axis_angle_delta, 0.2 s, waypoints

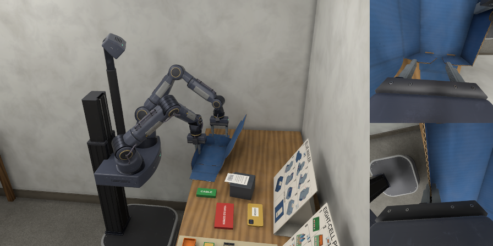R 410 104 29, 6 0 -100, 99 -9 6, 3. L 531 232 89, 3 0 -100, -100 9 -3, 76. Base. Camera 711 -1630 1127, -19 87 -45, 98 18 -6

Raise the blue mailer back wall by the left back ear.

right position: 0.0 -0.2 -1.4; rotation: -0.13 0.83 0.55 1.2; gripper: 0.0
left position: -2.1 0.1 -1.0; rotation: -0.04 0.89 0.45 1.6; gripper: 7.5
base: 0.0 0.0 -0.1
